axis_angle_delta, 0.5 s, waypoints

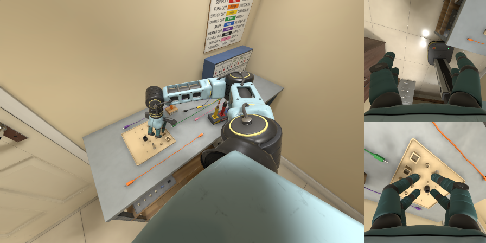R 421 -269 114, 9 4 -100, -37 93 0, 21, tips 19 -18 131, 19 19 131, -19 18 131, -19 -18 131. L 391 269 327, 0 0 -100, 0 -100 0, 112, tips 19 66 131, 19 -66 131, -19 -66 131, -19 66 131. Base. Head -52 50. Camera 101 -61 618, 40 -51 -76, -78 -62 0

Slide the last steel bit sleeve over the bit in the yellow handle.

right position: 2.1 5.4 -5.7; rotation: 0.31 -0.88 -0.36 1.0; gripper: 2.0; thumb: 0.0 0.0 0.0; index: 0.0 0.0 0.0; middle: 0.0 0.0 0.0; ring: 0.0 0.0 0.0
left position: 0.0 0.0 0.0; rotation: -0.92 0.33 0.22 0.1
base: 0.0 0.1 0.0
head: 0.1 0.0
